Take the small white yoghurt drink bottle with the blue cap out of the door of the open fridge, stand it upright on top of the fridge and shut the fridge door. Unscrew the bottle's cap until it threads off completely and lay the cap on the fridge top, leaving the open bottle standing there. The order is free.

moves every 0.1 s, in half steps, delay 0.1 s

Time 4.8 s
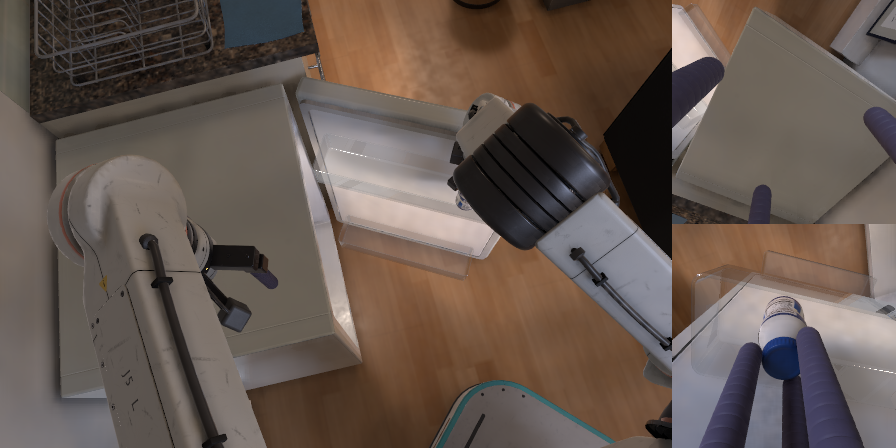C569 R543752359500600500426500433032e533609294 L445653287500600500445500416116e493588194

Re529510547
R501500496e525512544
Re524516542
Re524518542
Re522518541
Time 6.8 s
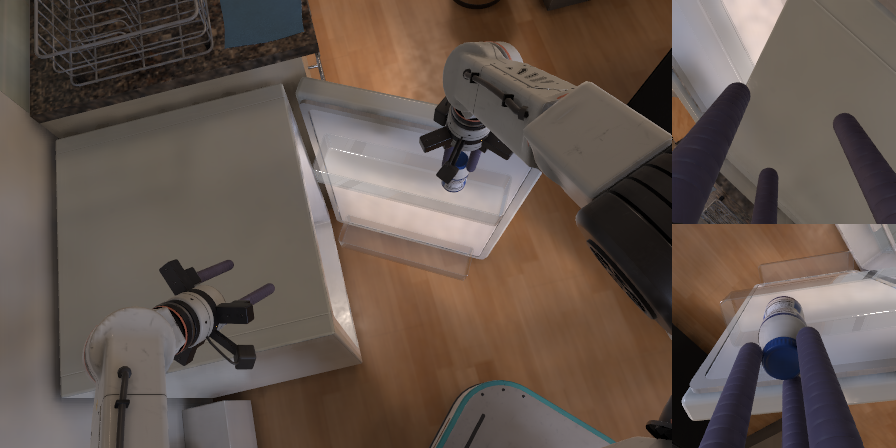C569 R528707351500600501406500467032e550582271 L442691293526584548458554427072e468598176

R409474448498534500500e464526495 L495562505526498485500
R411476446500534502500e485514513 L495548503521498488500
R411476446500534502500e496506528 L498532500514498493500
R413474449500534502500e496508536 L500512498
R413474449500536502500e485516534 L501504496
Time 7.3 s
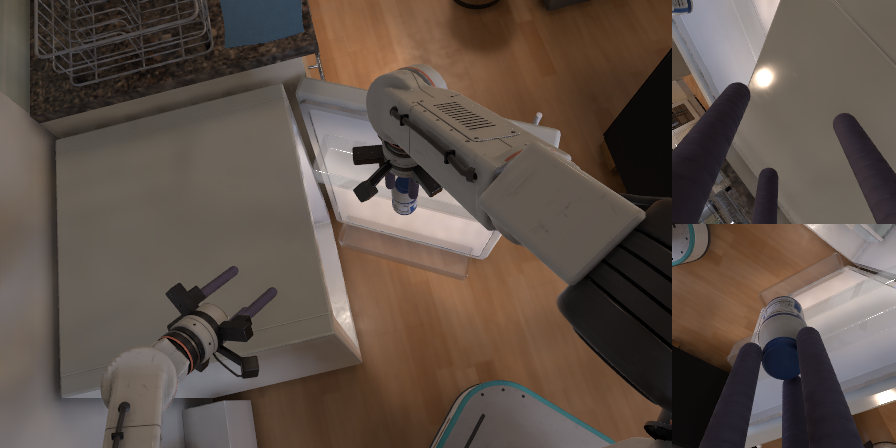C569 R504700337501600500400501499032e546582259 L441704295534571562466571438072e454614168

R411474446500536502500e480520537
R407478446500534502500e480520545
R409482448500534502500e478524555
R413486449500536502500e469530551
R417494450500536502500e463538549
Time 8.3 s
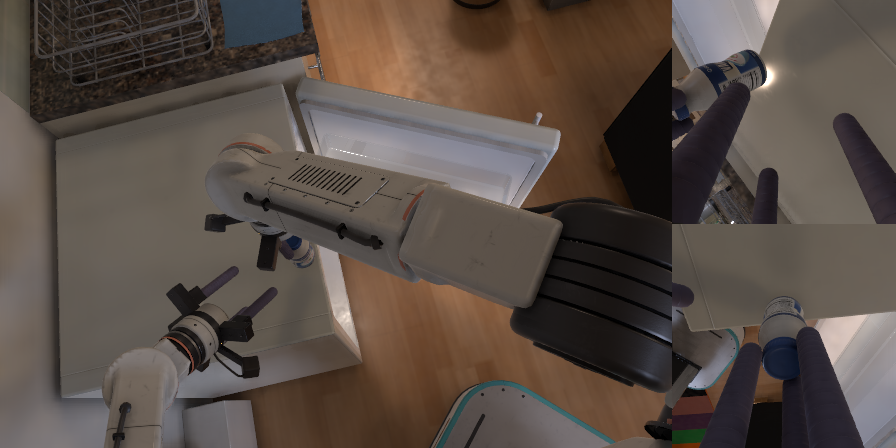C569 R457695312500600500422500563032e538589263 L441704295533571562466571438072e453615168

R453508470500522502500e457548538
R472506480500514500500e467542538
R488502487500508502500e476534536
Re483528533
hold
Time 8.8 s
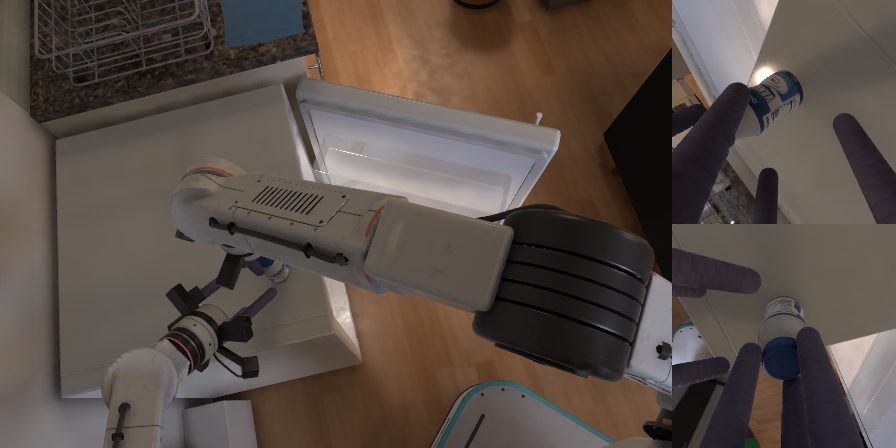C569 R447697307500600500433500574032e533594264 L441704295533571562466571438072e454615168

hold
hold
hold
R499506496 L505512503
R499512496 L511524515
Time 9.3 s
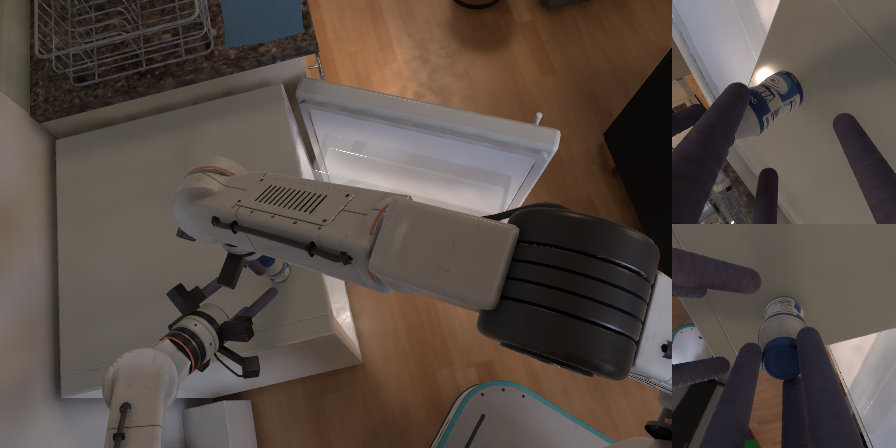C569 R448697307499600499433500574032e533594264 L441704295533571562466571438072e454615168

R501516496502500498500 L519536525
R503518497 L520538529
R503516495e480532539 L521536527502500498500
R501512496e484530546 L516530520
R501506496 L512524513500498500500
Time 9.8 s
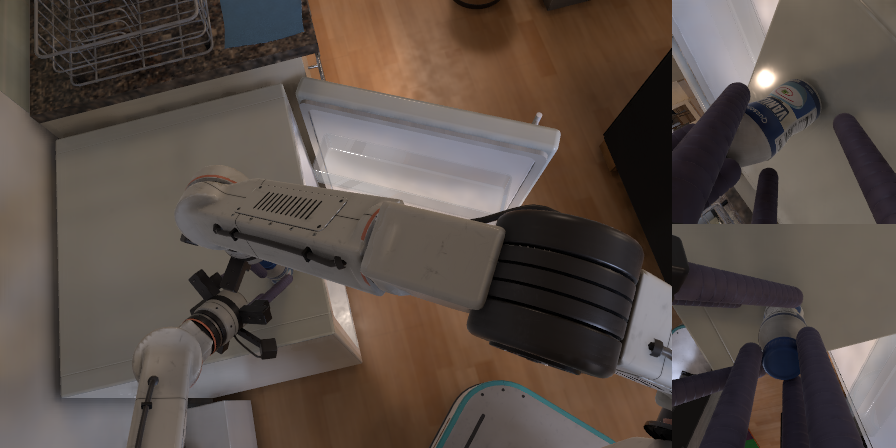C569 R447701307500600501433500574032e532595265 L446713303534570562466571438072e453620176

L509516508500498500466
L505512503
R501502494500498500500 L502506500
R499502494500494500500 L500502498
R499502496500488500500
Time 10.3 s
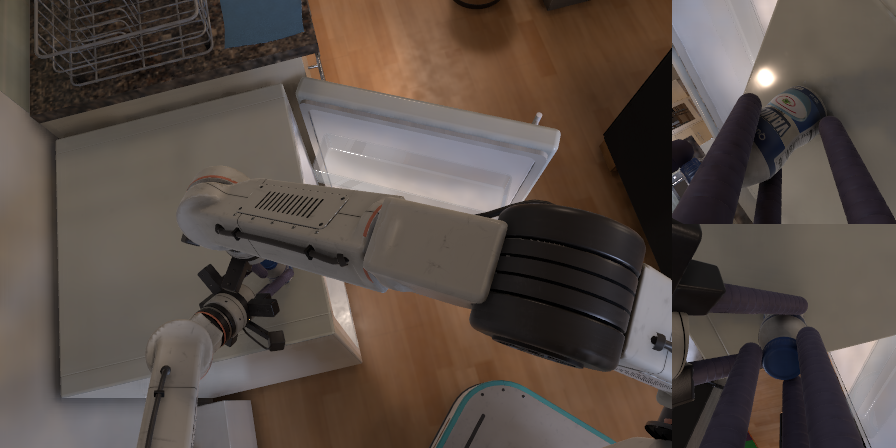C569 R448702307500600501432500573032e532595266 L447716306534570563467571438051e453623179

R501500496500478500500
R501500496500468500500
R501500496500456500500
R501500496500446500500
R501500496500438500500
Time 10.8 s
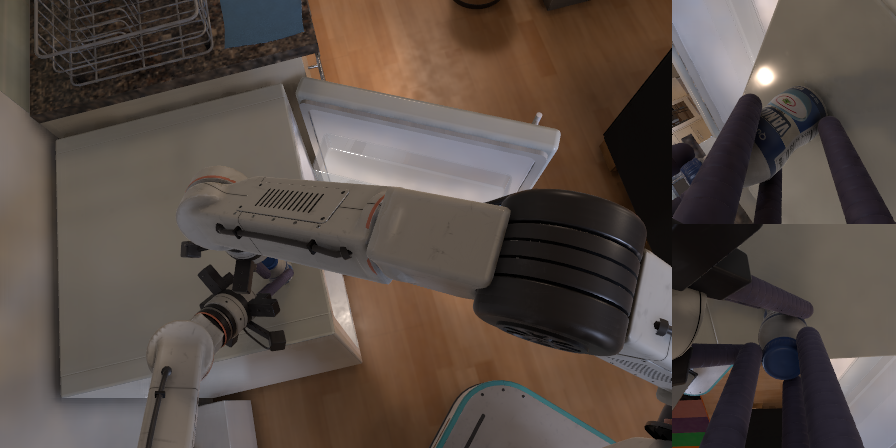C569 R448701307500600501414500551032e533595268 L447716306533570563468571438051e453623179

R501500496500430500500
R501500496500428500500
R499500496500430500500
R499500496500430500500
R499500496500430500500e497534563
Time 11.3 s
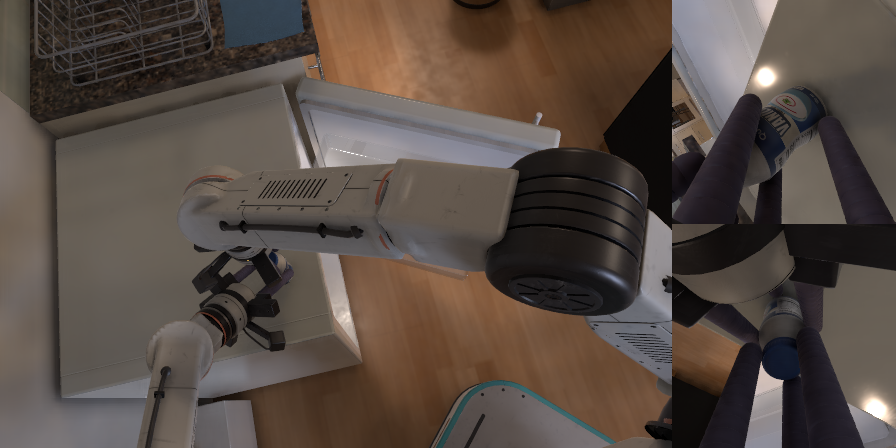C569 R448701307501600500401501488032e535595276 L447716306534570563467571438051e453623179

R501500496500430500500
R501500496500430502500
R501500496500430502500
R499500496500430500500
R499500496500428500500
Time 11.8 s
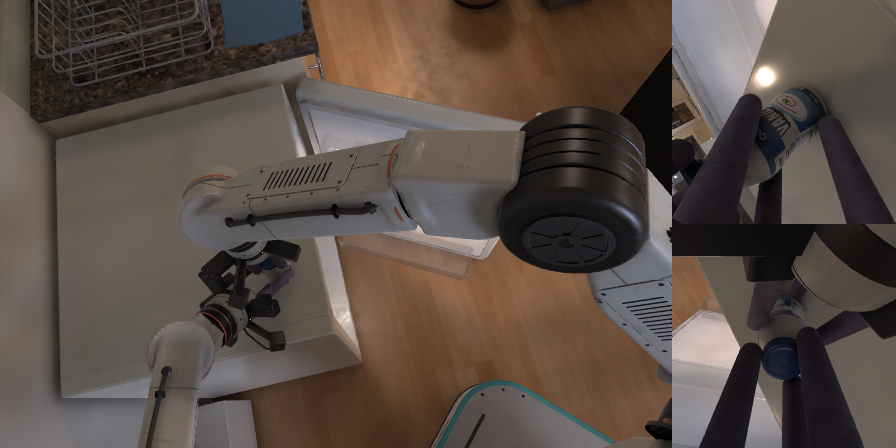C569 R448701307501600500430501428032e538597285 L447716306533570563467571438051e453623179

R499500496500428502500
R499500496500430502500
R499500496500430502500e497546554
R499500496500430502500
R499500496500430502500
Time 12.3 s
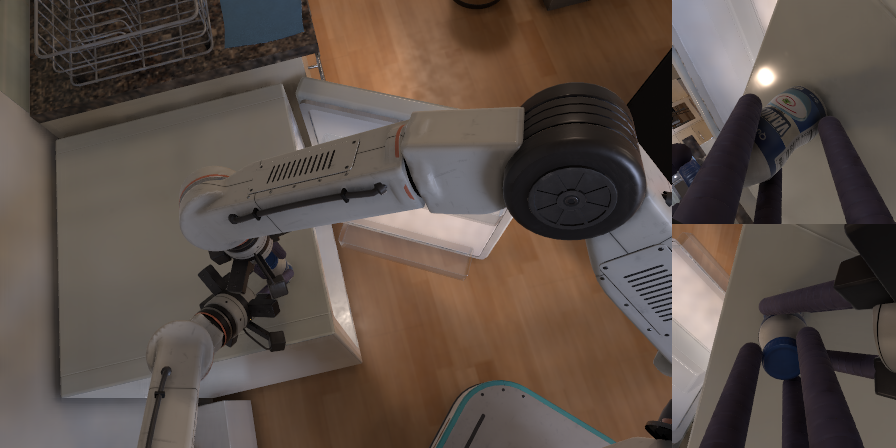C569 R448701307501600500491501400032e540600294 L447716306534570563467571438051e453623179

R499500496500430502500
R499500496500430502500
R499500496500428502500
R499500496500428502500e498552547
R499500496499430504500
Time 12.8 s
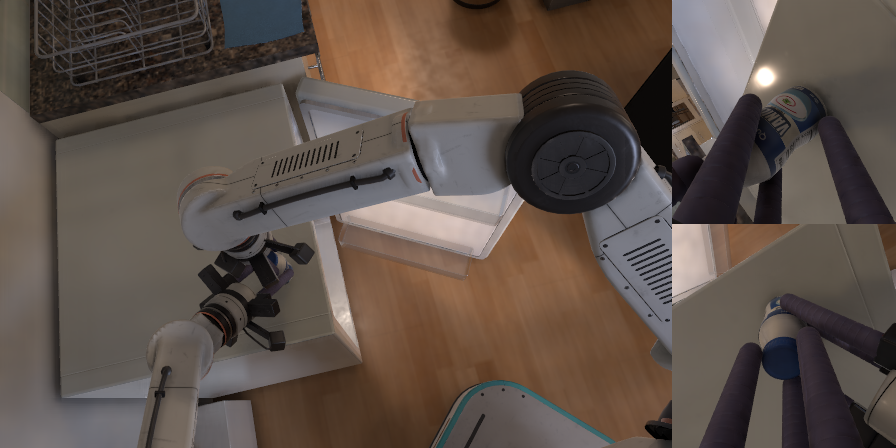C569 R448701307502600501556500417032e542605301 L447716306533570563467571438051e453623179

R499500496497430503500
R499498496500430502500
R499498494500430502500
R499498494500430502500
R499498494500430502500e493554531
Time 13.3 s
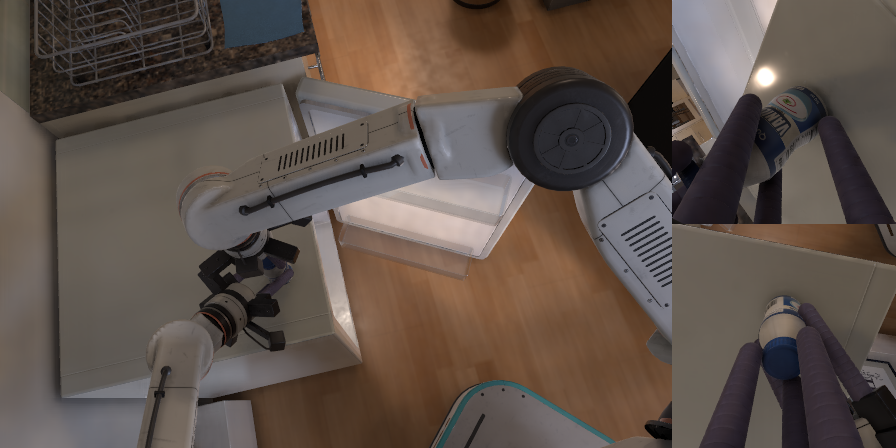C569 R448701307501600500596499471032e544611309 L447716306534570563467571438051e453623179

R499498496500428502500
R499498496500428502500
R499498496500430502500
R499498494500430502500
R499498494500430502500e493554525
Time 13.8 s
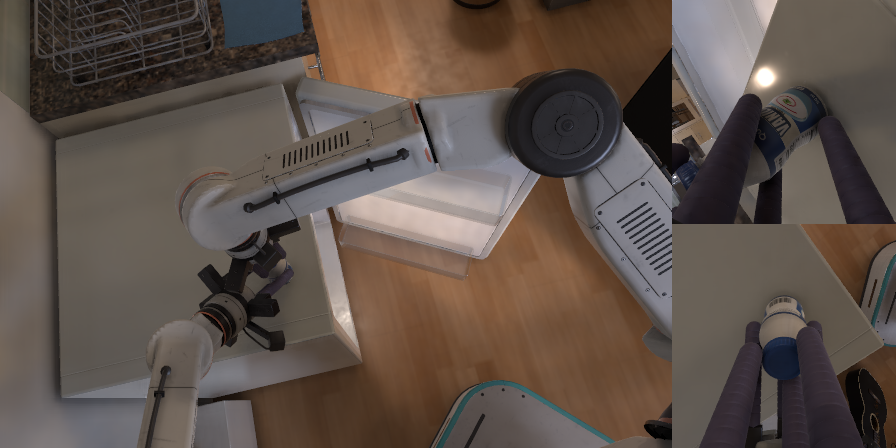C569 R448701307501600501593499537032e545618314 L447716306534570563467571438051e453623179

R499498494498430502500
R499498496498428502500
R499498496500428502500
R499500494500430500500
R501500494500432500500e487550514
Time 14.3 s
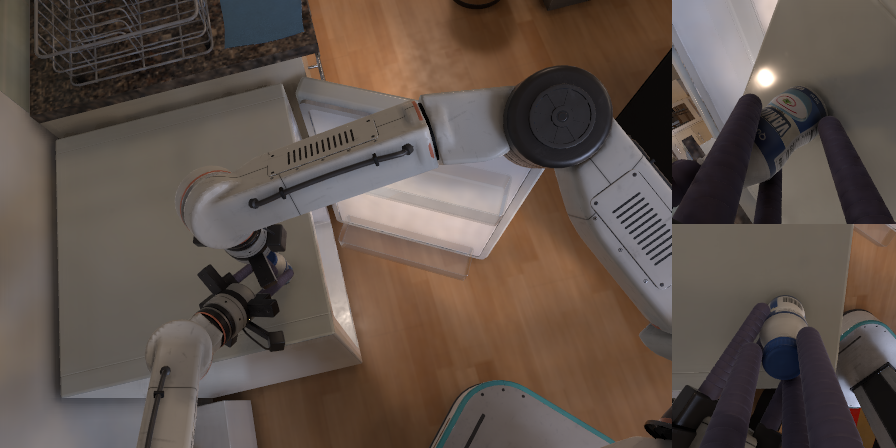C569 R448700307500600500548500588032e546625319 L447716306534570563467571438051e453623179

R499498496500444500500
R501494496500460500500
R501484494500478500500
R501476494500490500500 L501504496500500502519
R501476496
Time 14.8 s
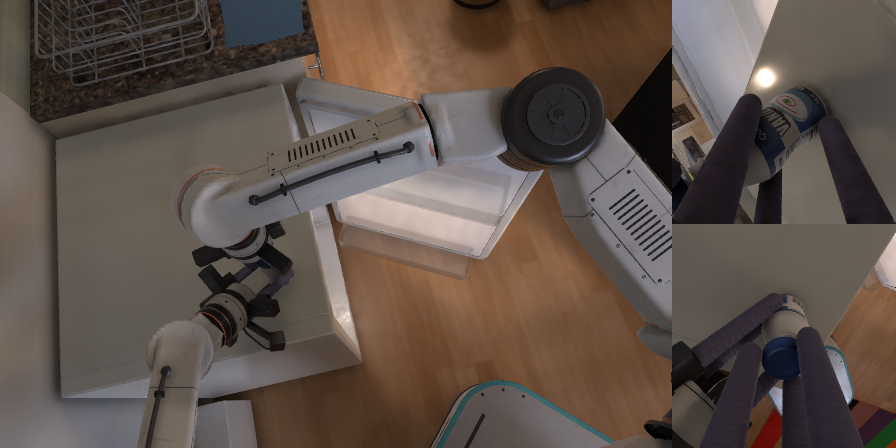C569 R447698307500600500511500599032e545629320 L447716306534570563467571438051e453623179

R501480496
R501488496
hold
hold
hold
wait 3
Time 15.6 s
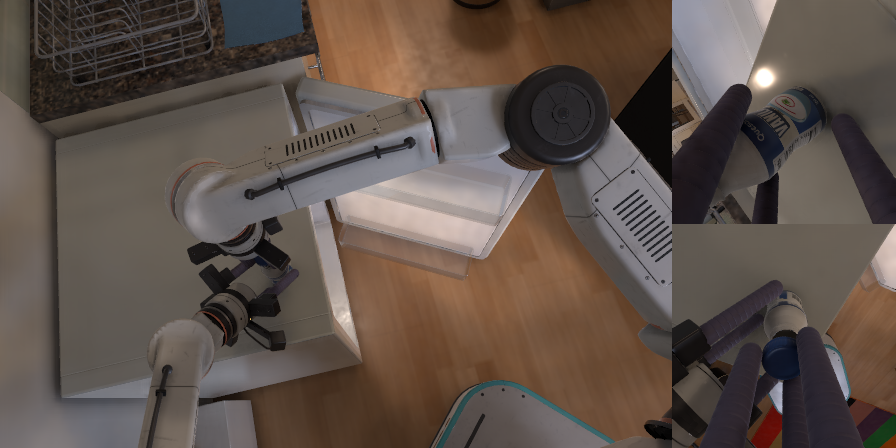C569 R447694307500600500510500599032e546626319 L447716306534571562467571438070e453623179

L500500492
R501500494
hold
hold
hold
R501502506500504500500 L498496489
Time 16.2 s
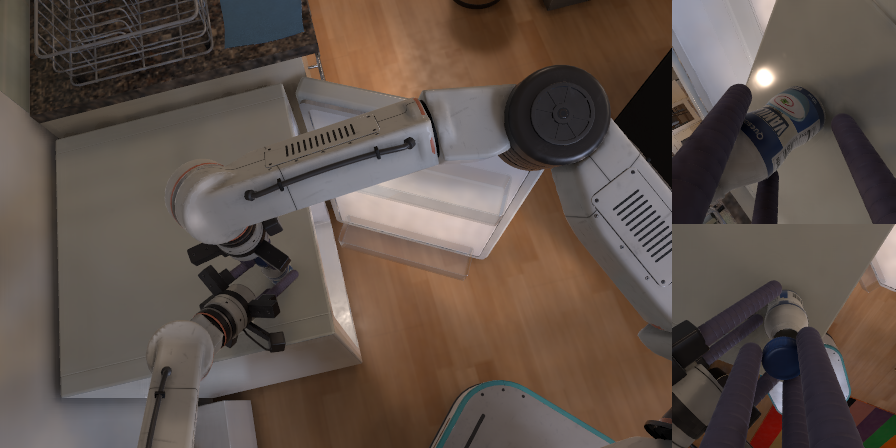C569 R448694307500600500510500599032e546626319 L447716306534571562467571438070e453623179

R498504520500510500500 L494486480
R496506540500520500500 L486472468
R492506558500528502500e487534505 L480460459
R492510568502532502500e485538505 L475452454
R493516572502534500500e480540500 L475452452
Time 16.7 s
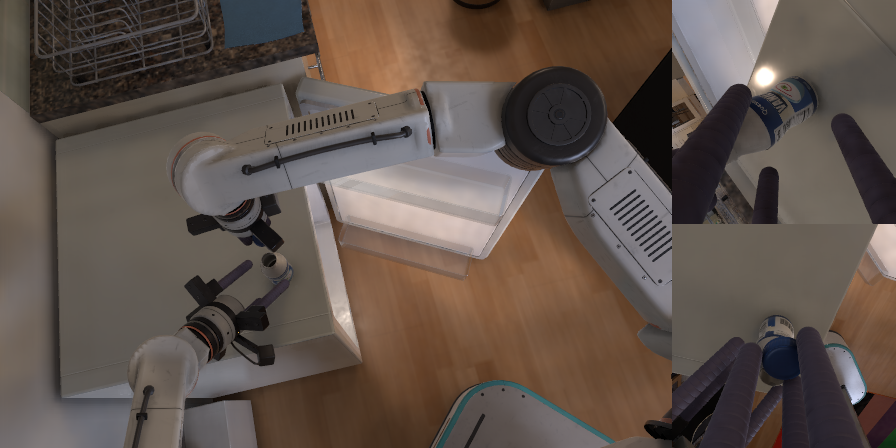C569 R446696318500600500527500596032e546628320 L444709299533570563467571438070e453618173

R493524564502536500500 L477454452
R495534554502536502500 L479456457
R496548540502536502500 L485468466
R499564526500536500500 L492482478
R500576510500534500500 L496492489
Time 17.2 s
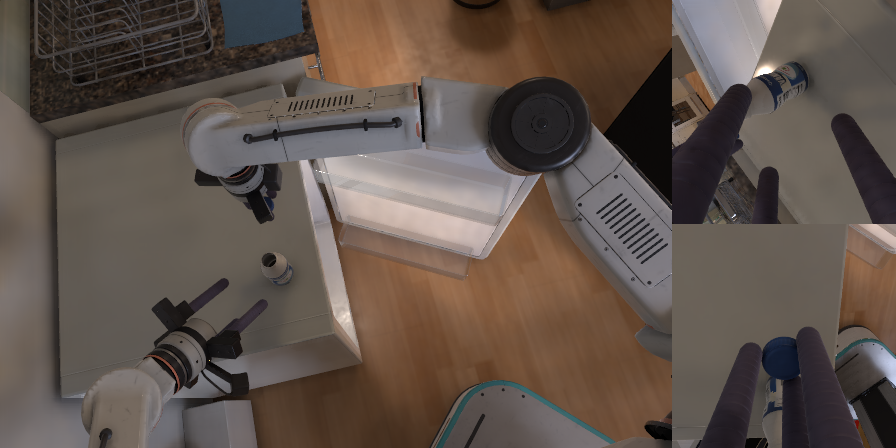C569 R444706334500600500558500581032e544633321 L438698289533570563467571438070e454612162

R500580500502532502500
R501566496502526502500e478558499
R503548497500518500500e477554495 L501500494
R503532495500512500500
R501518494502506500518
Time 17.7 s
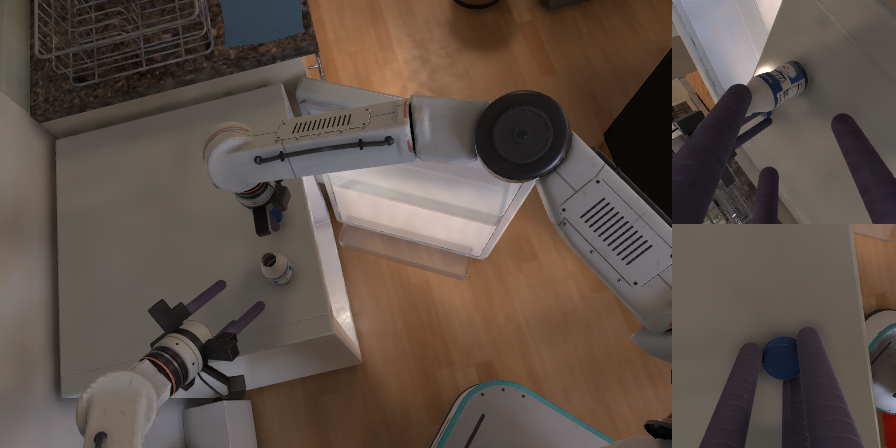C569 R444724335500600500576500565032e542640322 L438697288534571562467571438070e454611161

R501508496502502500500
hold
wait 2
R504502493500500500500
hold
hold
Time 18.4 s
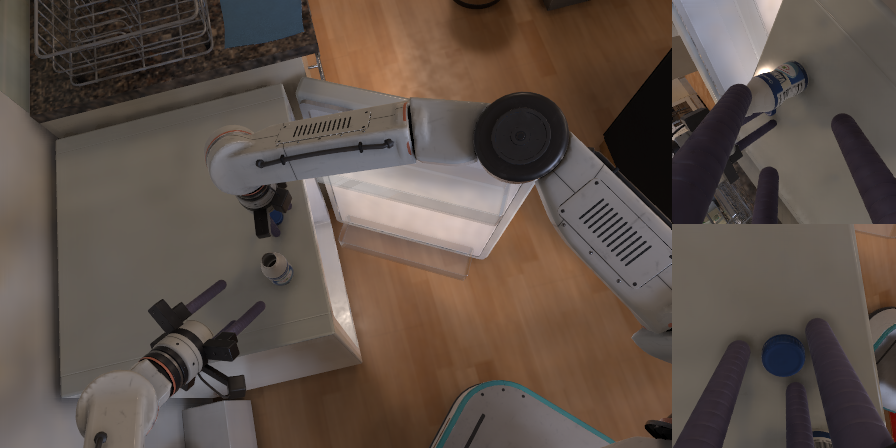C569 R444725335500600500577500563050e542641322 L438697288534571562467571438070e454611161

R501490494
R503476495
R510450502500504500500
R522438511500508500500
R547454530500520500500
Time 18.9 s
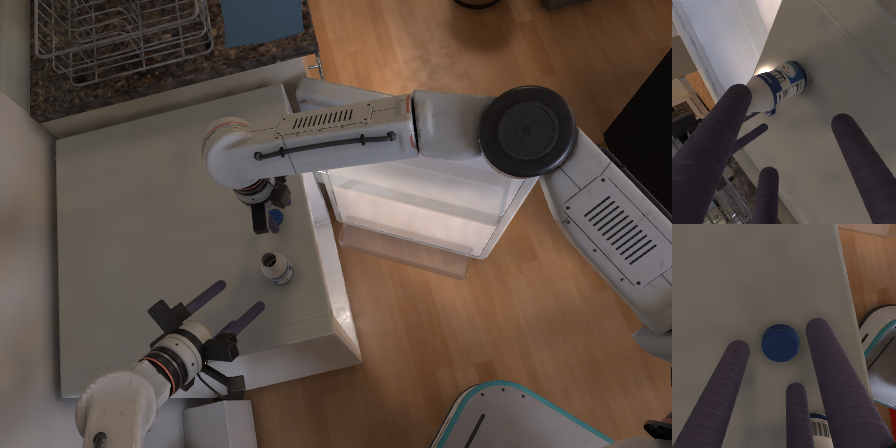C569 R445718336500600500579500562050e543638322 L438697288534570562467571438070e454611161

R574482548500532500500e546510534
R584496557500536500500
R586500559500536498500 L501502496
R582500556500536498500
R581502554500536498500
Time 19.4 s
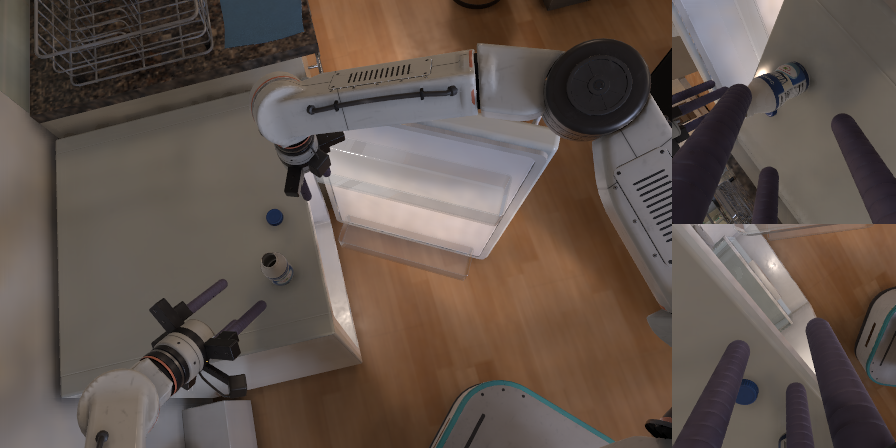C569 R465714350499600500594500535050e561631331 L438697289534571562466571438070e454611161

R583502554498536498500e546524524
R582500556498536500500
R584502557500536500500
R584500557500536498500
R583500554500536498500
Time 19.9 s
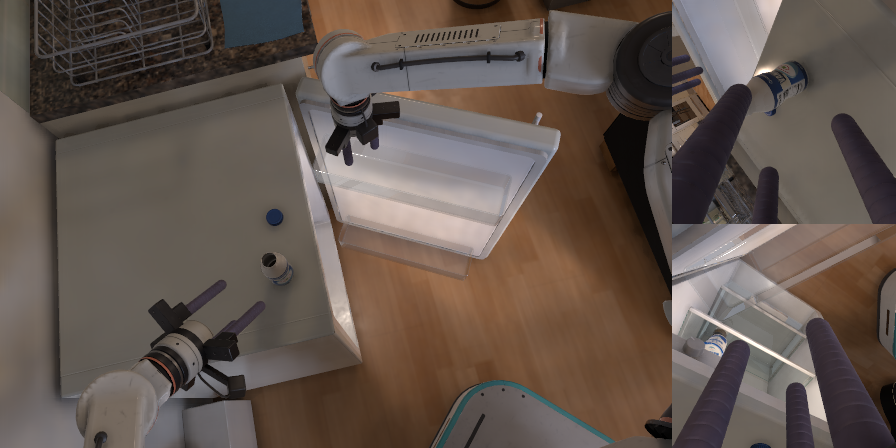C569 R487715366499600500600501501050e581631337 L438697288534571562467571438070e454611161

R583500554500536498500e534526511
R585500555500536498500e534530511
R586502557500536498500
R585502555500536498500
R583500554500536498500
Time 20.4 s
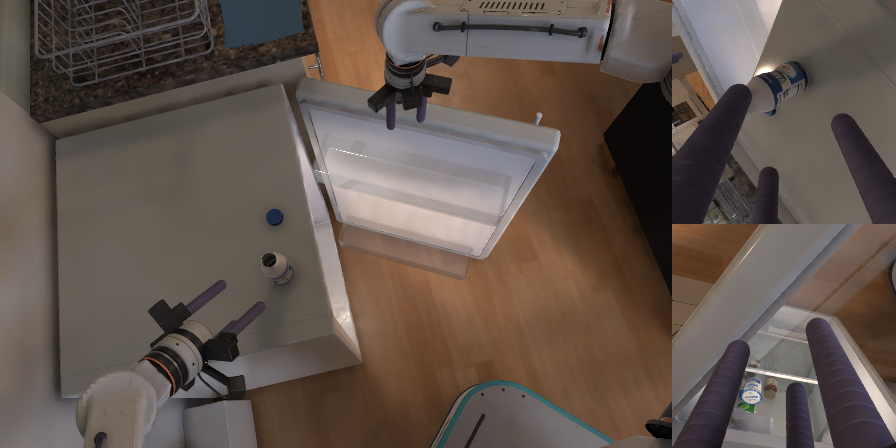C569 R510715383499600500594500467050e599633339 L438697288534570562467571438070e454611161

R583500554500536498500
R585500555500536498500e511524504
R586504555500536498500e509526504
R585514551500534498500e501526506
R569538539500530498500
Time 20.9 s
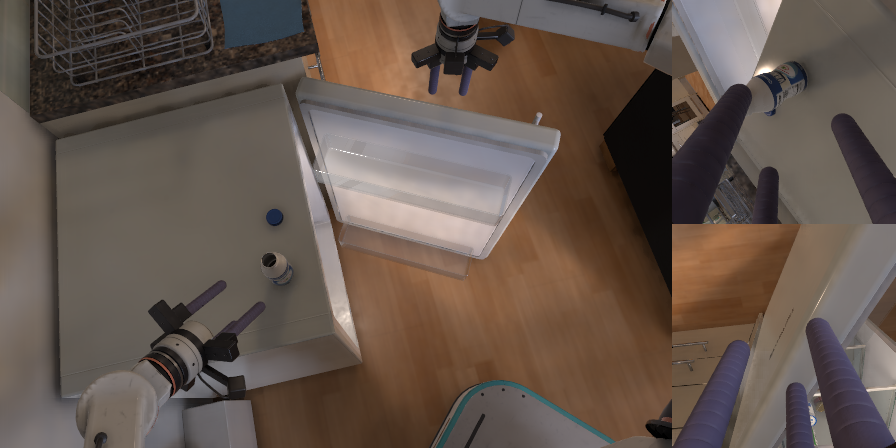C569 R532716399500600500578500437050e613637339 L438697288534570562467571438070e454612161

R552566525500524500500
R531582509
R510582490500504498500
R495560464500502498500
R489536445502504500500
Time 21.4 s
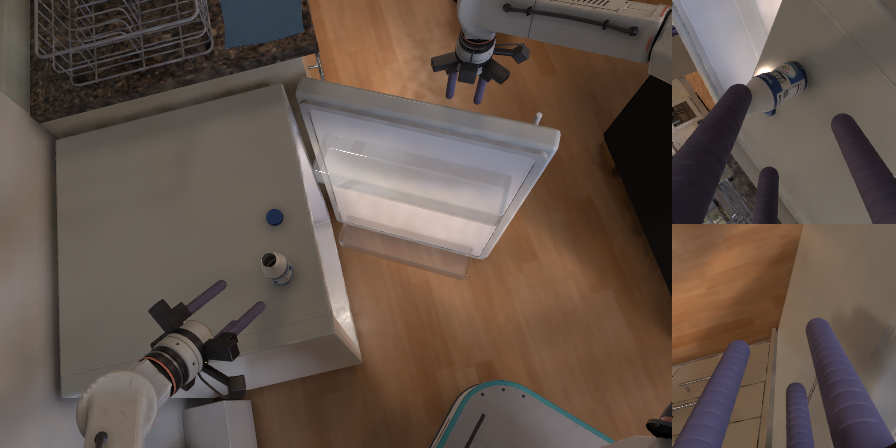C569 R541735404501600499567499426050e617643340 L438697288534571562467571438070e454612161

R489514436502510500500
R488502430500516500500
R481500416498524500500e481498504
R474500409500530500500e481498504 L499502496
R467500405500532500500e468488506
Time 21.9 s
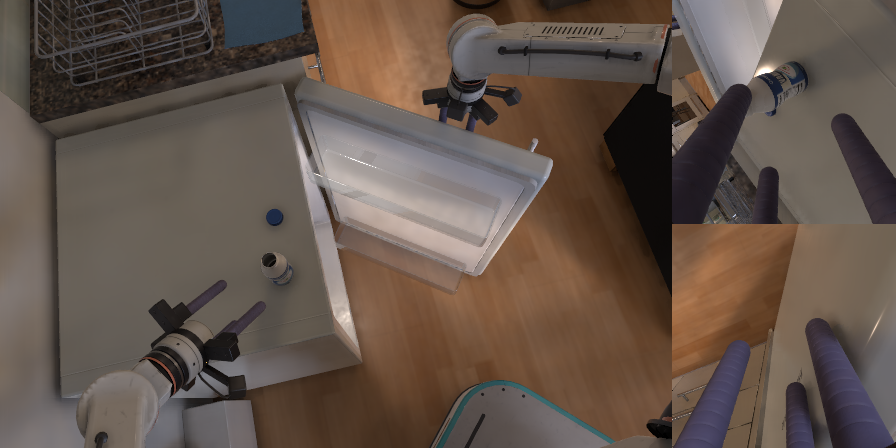C569 R536738386500600500555500417050e621644339 L438697288534571562467571438070e454611161

R463500404498532500500e458484507
R456500409498532498500
R451500412498532500500
R446498417500530500500
R441498420500530500500e417470505
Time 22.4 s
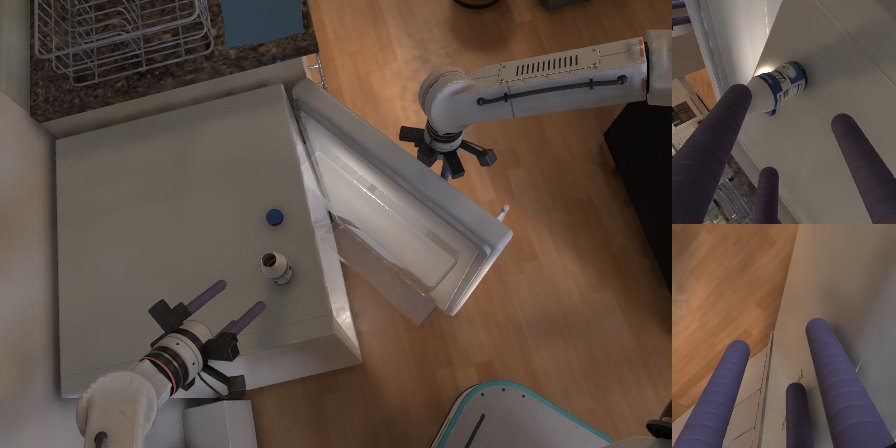C569 R523739362500600500527500404050e616639339 L438697288534571562467571438070e454612161

R437498423498532500500e409476503
R431498428498532500500e404480500
R428498434500532502500e399482495
R423498437500532502500e398486491
R422498445500530500500e397494486
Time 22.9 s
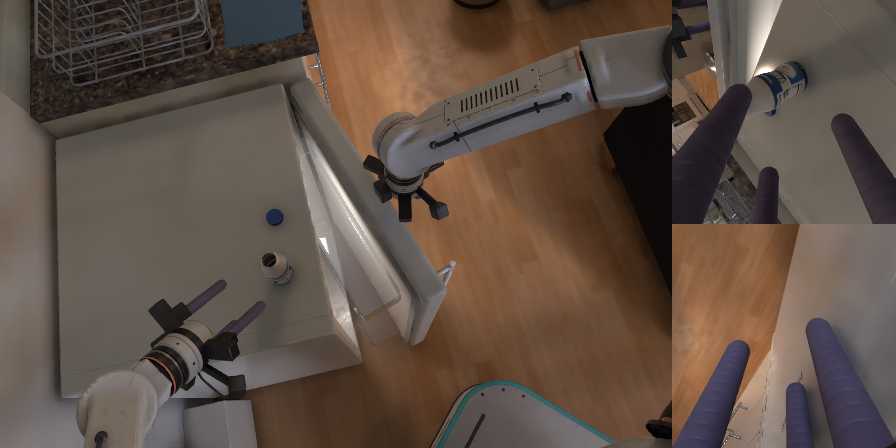C569 R504739343501600500495500400050e595629338 L438697288534571562467571438070e454611161

R422498451500528502500e403500484
R436498462502524502500e421512487
R453498472502518502500e439516491
R469500481500512502500e456520495
R480498490500508502500
